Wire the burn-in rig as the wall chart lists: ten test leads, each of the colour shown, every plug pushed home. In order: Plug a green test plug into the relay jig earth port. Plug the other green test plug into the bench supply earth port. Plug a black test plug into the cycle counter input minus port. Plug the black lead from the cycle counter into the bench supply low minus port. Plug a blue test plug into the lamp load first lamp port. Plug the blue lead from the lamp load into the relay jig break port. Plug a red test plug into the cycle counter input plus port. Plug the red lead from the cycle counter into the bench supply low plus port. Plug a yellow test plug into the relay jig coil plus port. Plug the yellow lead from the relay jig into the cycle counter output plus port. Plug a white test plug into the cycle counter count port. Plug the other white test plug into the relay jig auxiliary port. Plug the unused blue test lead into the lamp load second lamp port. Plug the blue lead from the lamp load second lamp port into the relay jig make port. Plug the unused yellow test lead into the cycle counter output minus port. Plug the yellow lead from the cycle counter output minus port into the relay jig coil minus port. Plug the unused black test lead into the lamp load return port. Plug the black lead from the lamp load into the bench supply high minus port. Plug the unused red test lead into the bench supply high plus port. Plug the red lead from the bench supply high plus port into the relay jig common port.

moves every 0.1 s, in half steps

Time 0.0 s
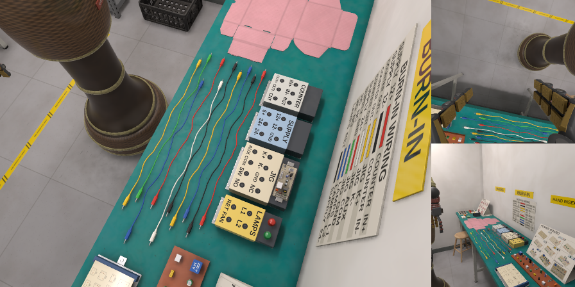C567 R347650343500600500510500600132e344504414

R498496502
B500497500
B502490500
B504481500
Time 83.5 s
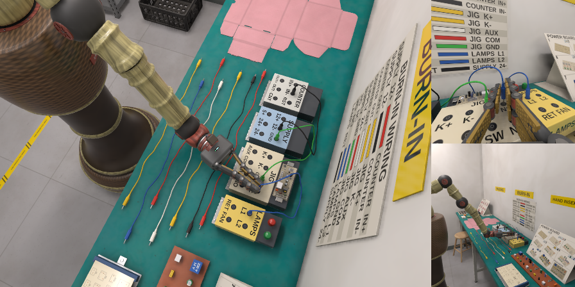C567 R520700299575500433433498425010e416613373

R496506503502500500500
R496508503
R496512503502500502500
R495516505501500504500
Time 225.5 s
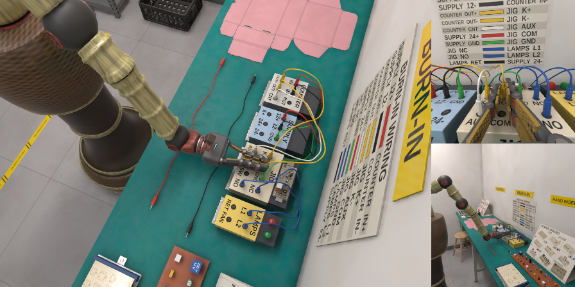C567 R526704316595502470470499405010e413614367

hold
hold
R498496502500500500510
R498496502500500500509
hold
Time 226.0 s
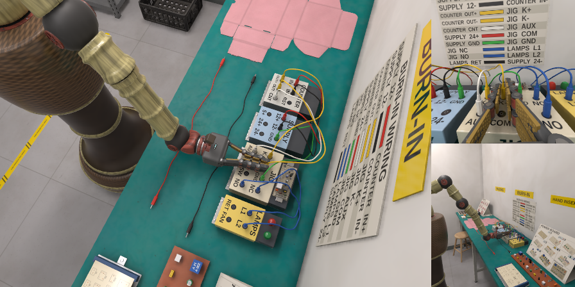C567 R526704316595502470470499405011e413613367

hold
hold
hold
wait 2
R492494503
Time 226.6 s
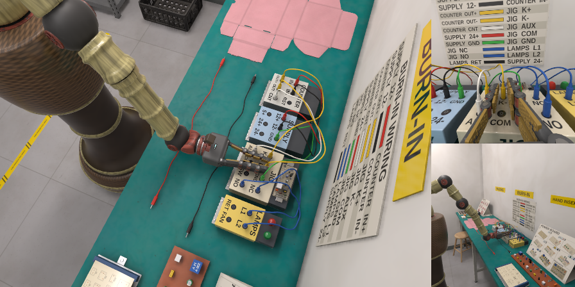C567 R526704316595502470470499405019e413613367

R483490508
R468478512
R456464514
R444450511495500505500
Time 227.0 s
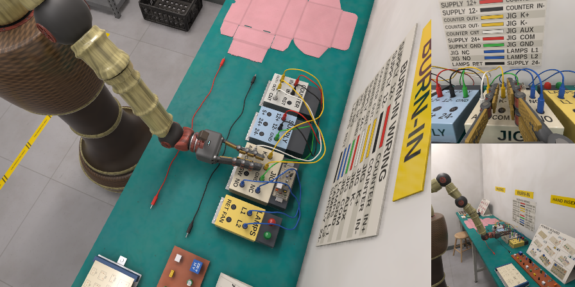C567 R520700318595503469469499405019e411607367

R439444504492500513500
R443446488487498524500
R449454473481496536500
R453466458478492546500
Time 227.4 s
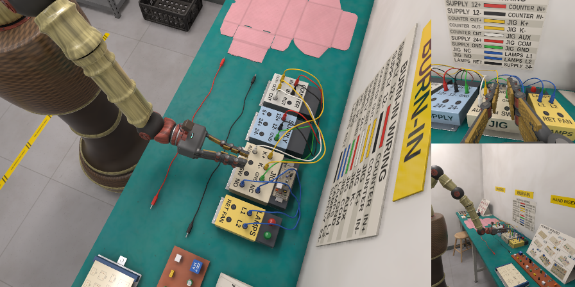C567 R508690316594517469472485405019e403587366

R454478450477486551500
R453488445477480551500
R453492443479476552500
R451500441481472550500
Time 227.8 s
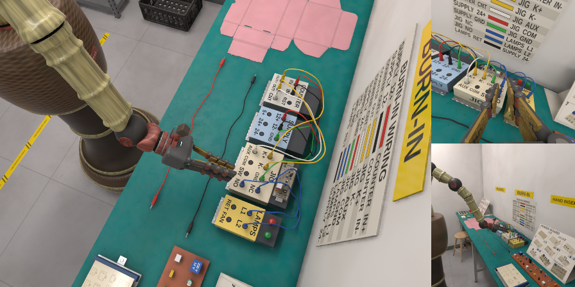C567 R498688305586545476494463407019e397569361

R450504439484468548500
R449510441484466546500
R451508443484466546500
R452510447484468548500
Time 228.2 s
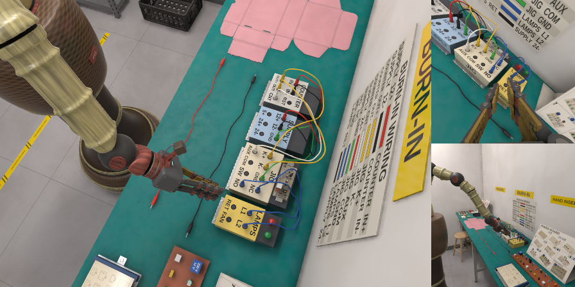C567 R488690292571570488529455415019e398559349

R456508452484470548500
R461510457486472545500
R466512463489474539500
R472514470489474537500
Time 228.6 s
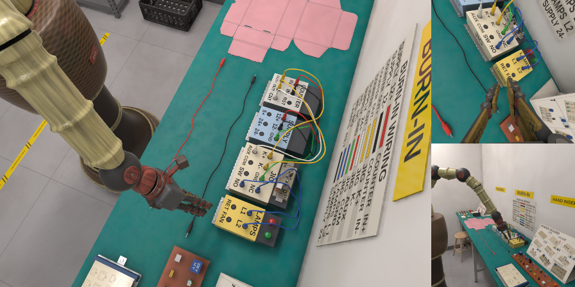C567 R480693283548587492559461429019e405551338

R475518477491472537500
R477520479493472537500
R477528479495470540500
R477534479494468544500
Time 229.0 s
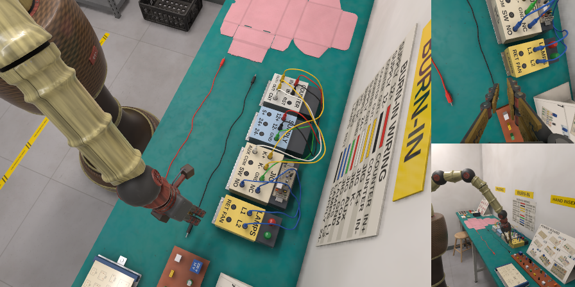C567 R476699277524597496581477446019e412554333

R478534481497470540500
R484530486498476532500
R487524492499484522500
R492516499498492512500
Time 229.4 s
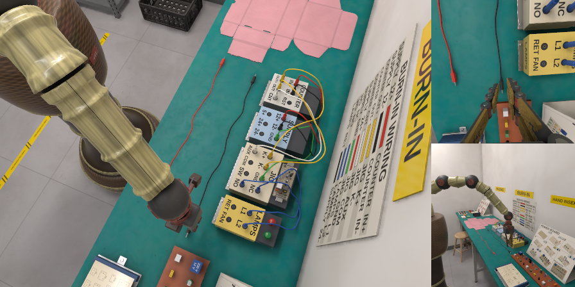C567 R472706274501600497592498462019e418565332

R496506499499496506500
hold
hold
hold
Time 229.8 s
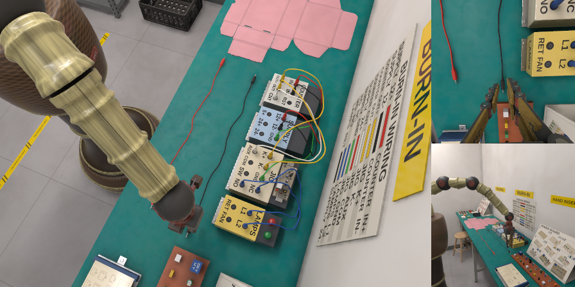C567 R472707274499600497593500463019e419567332

R497508504
R497522504
R497536504
R498540502498500498500
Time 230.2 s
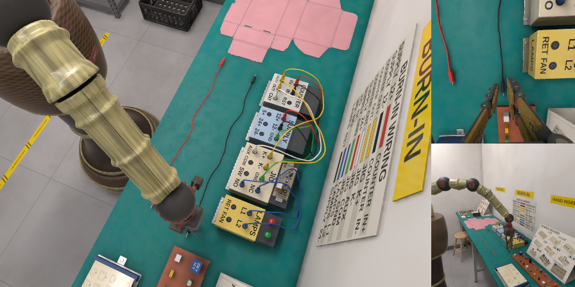C567 R472712274498600497593500463019e420572331

R495536505
R497522504
R498510502
R498504502
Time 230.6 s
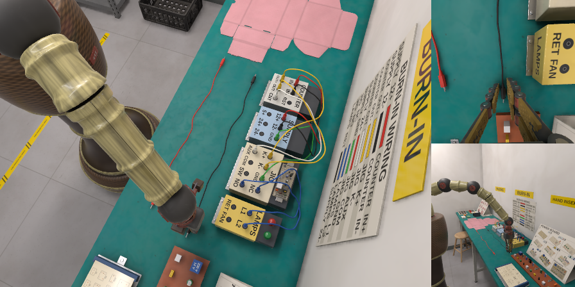C567 R472718274499600497593499463019e420576331

hold
R498502502
hold
R498502502500500502481
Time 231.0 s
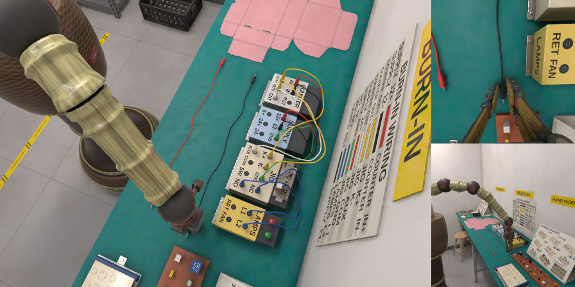C567 R472718274500600497593499464019e420577331

hold
R496502503
hold
hold
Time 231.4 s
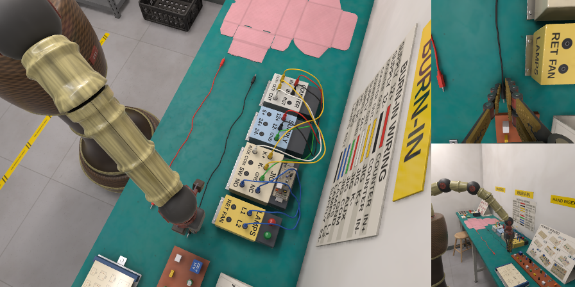C567 R473719274499600497593499463011e420577331

hold
hold
hold
hold
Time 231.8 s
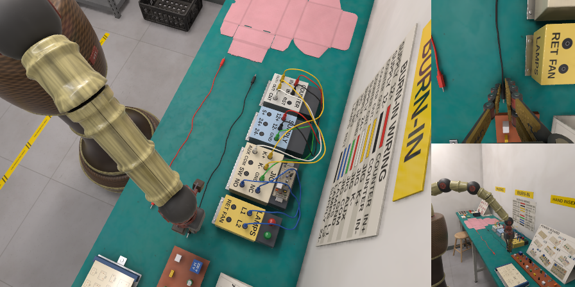C567 R473719274499600497593499463010e420577331

hold
R494488503500502500500
R496474501498504498500
R499452494497508490500
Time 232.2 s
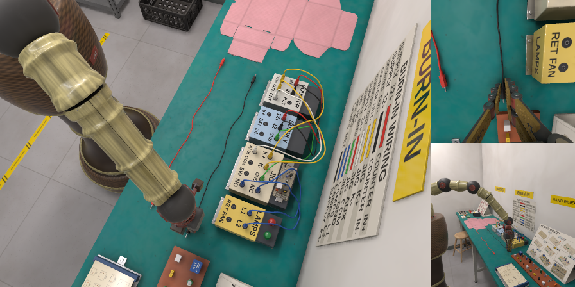C567 R472717274500600496593499462010e420574331

R500436488498514482500
R498426482500524472500
R497420479499530464500
R499420478499534460500
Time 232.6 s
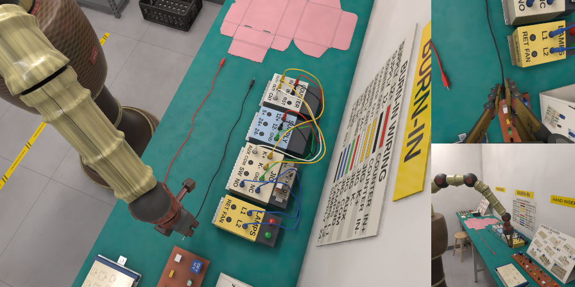C567 R472703270518598493583481448010e412559330

R502424482502534458500
R513436492503534458500
R520448501505534458500
R526464514507532459500
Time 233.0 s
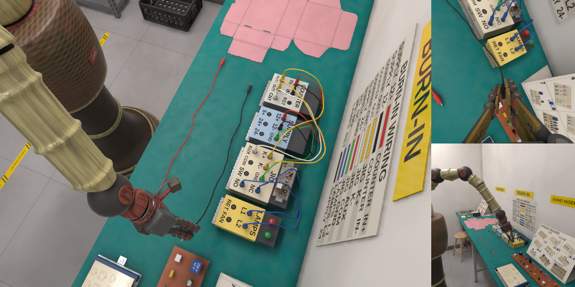C567 R475689268544589487558460429010e403549332

R532476518507530459500
R535482525508532457500
R541480530510534453500
R544478532511536449500
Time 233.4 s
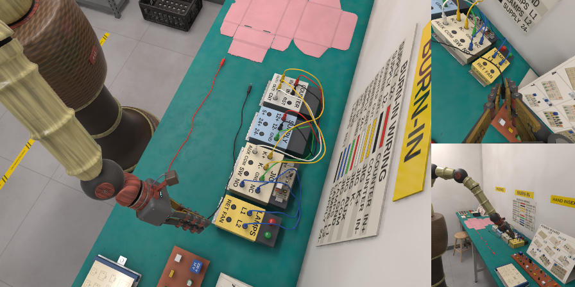C567 R482685272565573479526453416010e397554340

R546476534513536445500
R541480538515534446500
R535482539517530444500
R525488540520524442500
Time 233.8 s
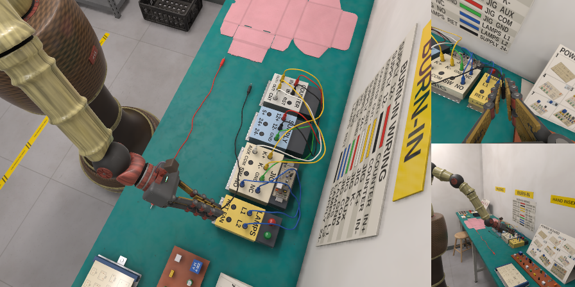C567 R491682279582547468487461409010e395565349

R515494540522518440500
R509508539524514443500
R508524533521510444500
R511542526518506452500
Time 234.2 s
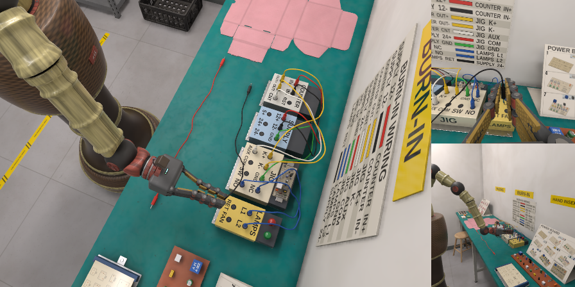C567 R494684286591517463465486407010e397581350

R516554516515502466500
R521552509509500479500
R522542503504500488500
R518526498
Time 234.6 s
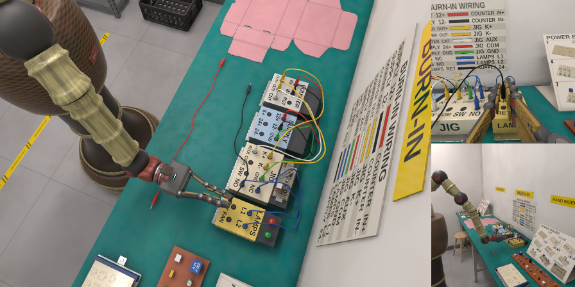C567 R498695287593503463463500407010e401600349

R514512500
R508502501
R502498502
hold
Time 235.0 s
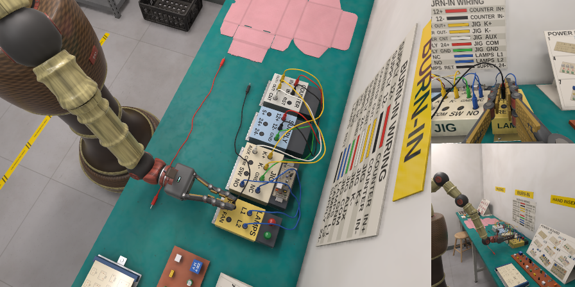C567 R500697286593503463463500407010e402603349

hold
hold
R499506504498500500500
R499514504496500499500
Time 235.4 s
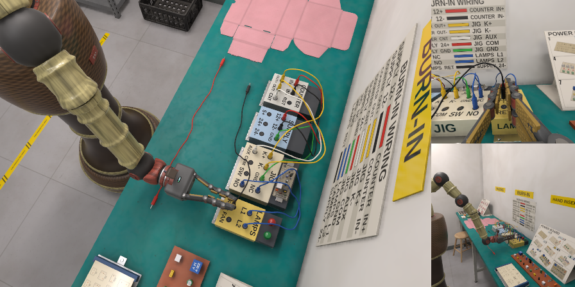C567 R501698286593503463463499407010e402604349

R499512504
R500506502
R498504502
R496506503
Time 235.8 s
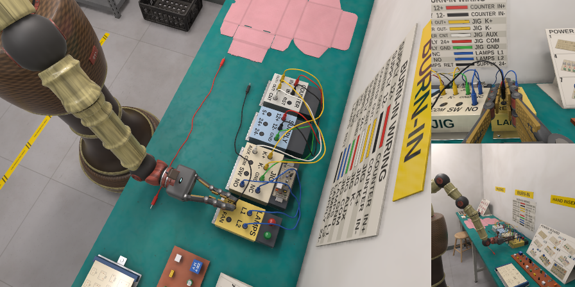C567 R501701286593502463463498407010e402608349

R496510503502500502500
R497514504
R496516503501500504500
R496516503501500504500
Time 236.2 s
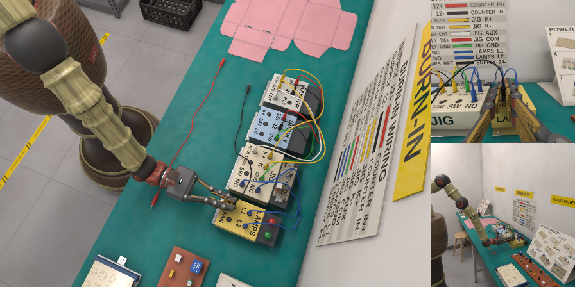C567 R501702286593503463463498407010e402609348

R495518505
R493520505503500506500
R493522505
R493516505
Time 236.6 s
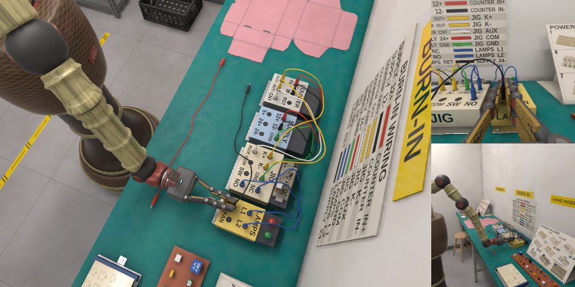C567 R501704286593503463463499407010e402610348

R495514505501500504500
R495508505500500502500
R497504504500500500500
R497498504
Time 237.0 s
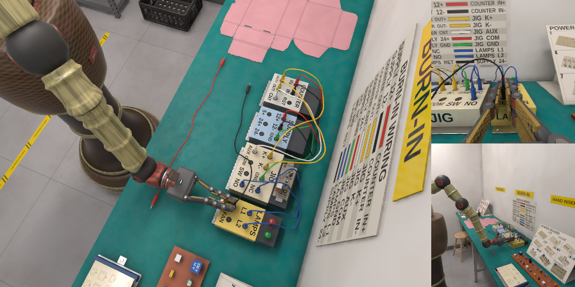C567 R501704286593502463463498407010e402611348

R499498504500502500500
hold
R499498504500500500500
hold
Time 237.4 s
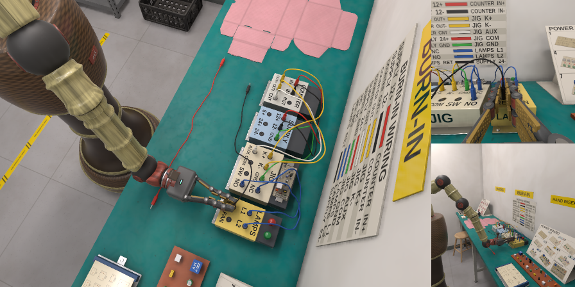C567 R501704286593502463463498407010e402610348

R498498502500500500510
R498498502500500500509
hold
hold
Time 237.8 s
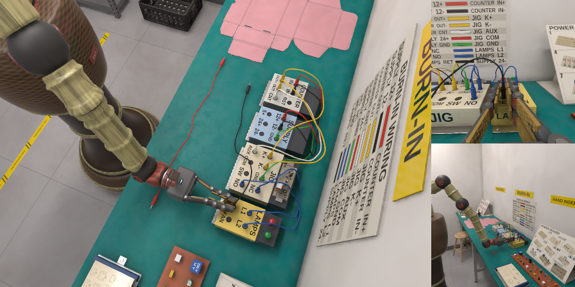C567 R501704286593502463463498407016e402611348

hold
hold
hold
hold
R493494505
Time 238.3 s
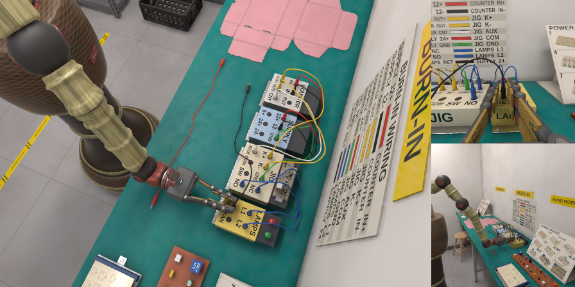C567 R501704286593502463463498407019e402610348

R485490508
R470478514
R457464521
R452452530493498505500
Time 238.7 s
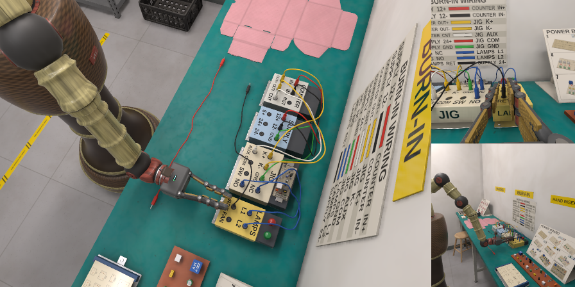C567 R495700289593503463463498407019e400605349

R457446537484496514500
R473448549469494524500
R492458559455490534500
R511472570444484543500
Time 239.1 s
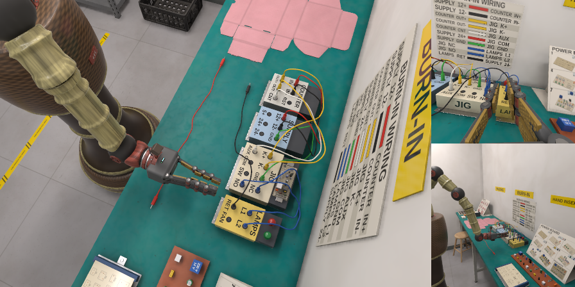C567 R489691299593511465469473409019e397587353

R521478573435480550500
R524484578433474552500
R524484578433468550500
R522488578437462548500
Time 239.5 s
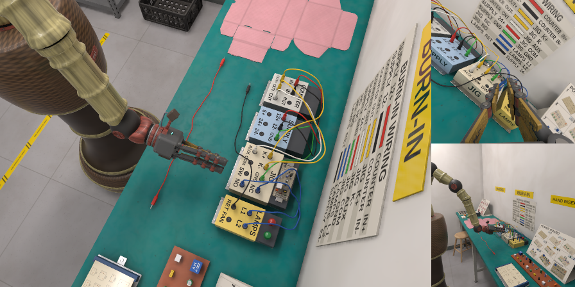C567 R494688315591530470502427432019e398572363

R522490576442456545500
R524496576448450540500
R522500576455444534500
R522502578458440529500
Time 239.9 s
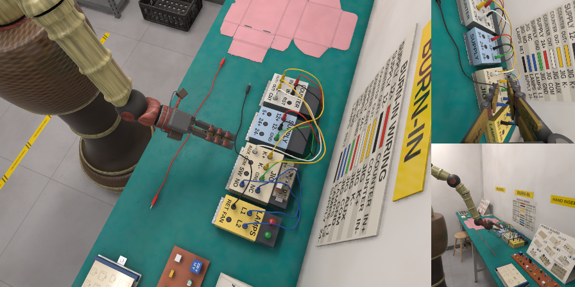C567 R499688331587548486543414473019e400563369

R522502576461436523500
R522502578461432519500
R522502576460432515500
R522504576456432514500
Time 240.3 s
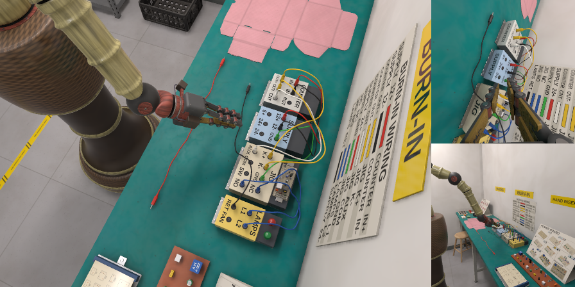C567 R504689347580560510556421524019e404559371

R522506578452432516500
R522504578447432517500
R520506575445432517500
R521506573445428517500
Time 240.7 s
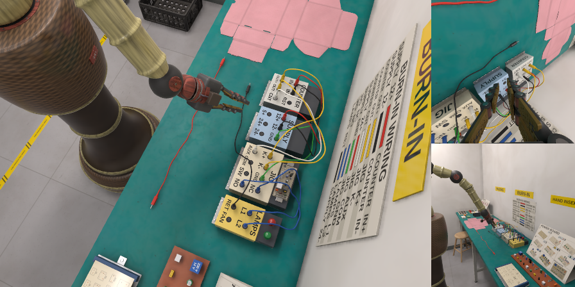C567 R509691363564575519539447576019e410555377

R521506573449424518500
R519508569454424516500
R518512563455422516500
R513518554460420515500
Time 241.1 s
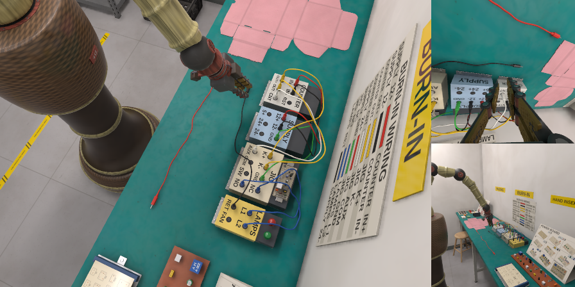C567 R514694378542589519492482598019e424550384

R510520546462420515500
R505524539463420517500
R507522535465418518500
R506526531471418518500
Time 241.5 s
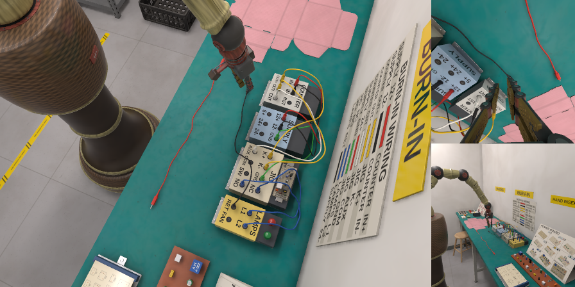C567 R516699387520597513437503578019e436552391

R506526529475422519500
R505526525482434516500
R504522519488450513500
R499516510493468509500
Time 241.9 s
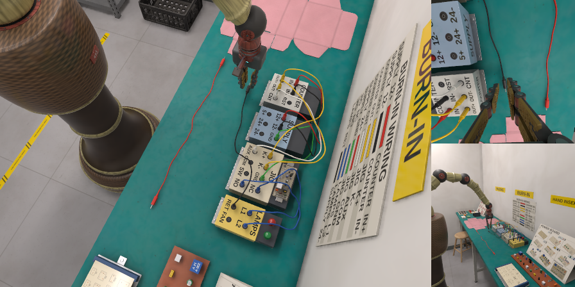C567 R518706392503600505407502538019e443560398

R497510506497484504500
R498504502500494500500
hold
R498496498
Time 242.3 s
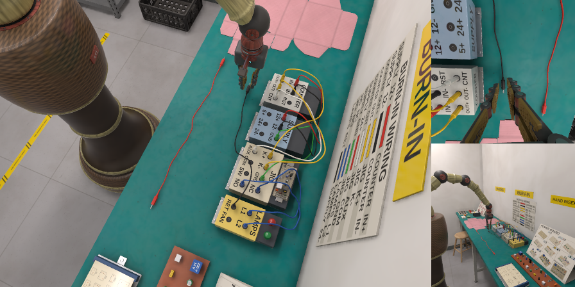C567 R518708393501600503405500530019e444563399

Re519506496
hold
hold
R498508498
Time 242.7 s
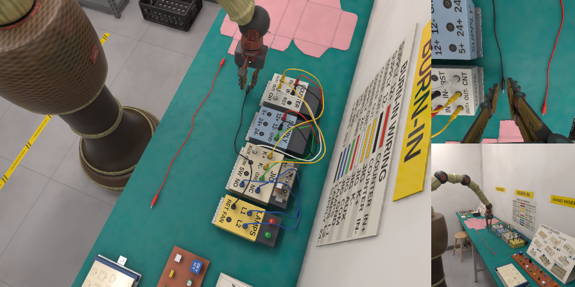C567 R518708393501600503405500530019e445562399

R496520497500500500500
R494534497
R497540496
R496534497
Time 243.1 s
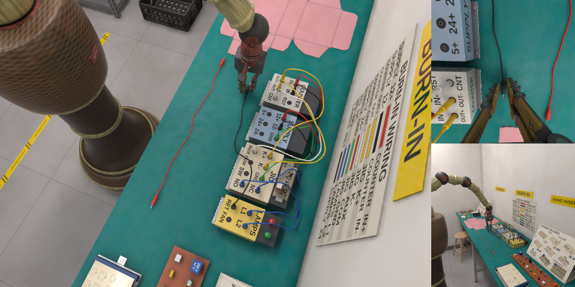C567 R518715393501600503405500530019e447568398

R496522497
R498512500
R496508499
hold
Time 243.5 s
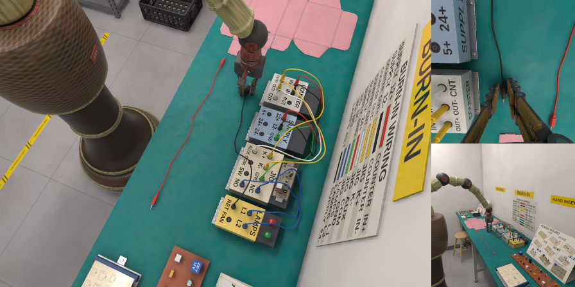C567 R518718393501600503405500531019e447571398

R496502499500500500500
hold
R496502499500500500481
hold
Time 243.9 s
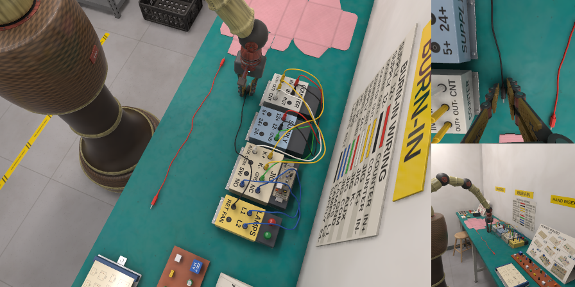C567 R518718393501600503405500531019e447571398

hold
hold
hold
hold
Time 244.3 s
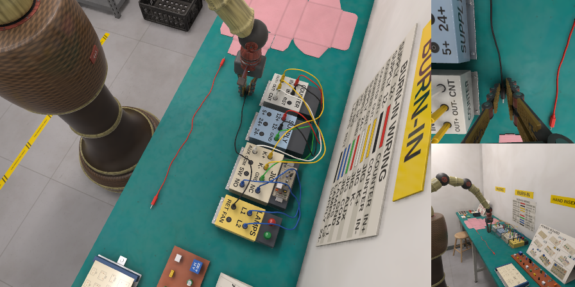C567 R518719393500600503405500531011e447572399

hold
hold
hold
hold
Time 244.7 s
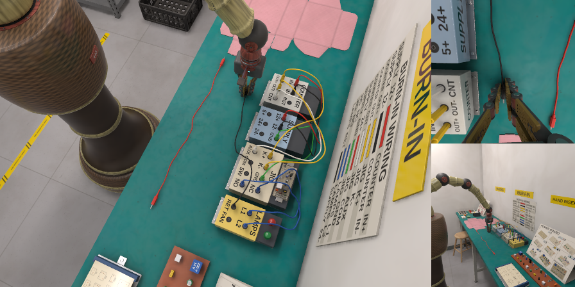C567 R518719393500600503405500531010e447572398

R498486498
R499470496500498498500
R501442490495494493500
R502420484489490491500
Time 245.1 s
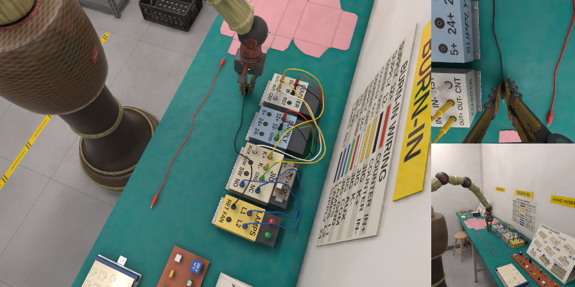C567 R518714392503600502404502529010e446566399

R507396475484484486500
R509386465476478481500
R514382457471474478500
R516384456466472479500
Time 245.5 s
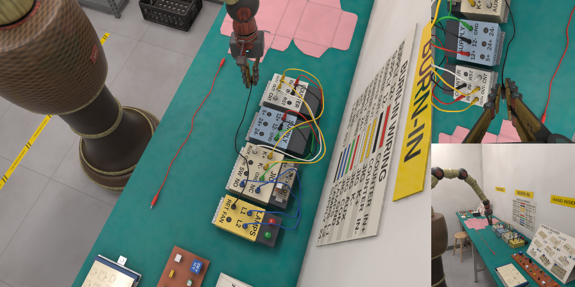C567 R520691385518598487403519512010e437546401

R518384454464472479500
R520384454464474479500
R521384450462474481500
R523386445462474481500
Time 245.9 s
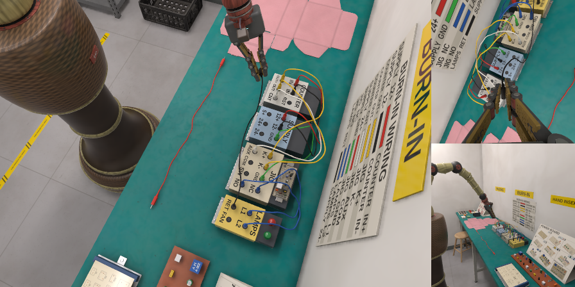C567 R524667375536588469407533486010e424532403

R528390441462474483500
R532392438460474483500
R535394436458476484500
R534398438458478484500
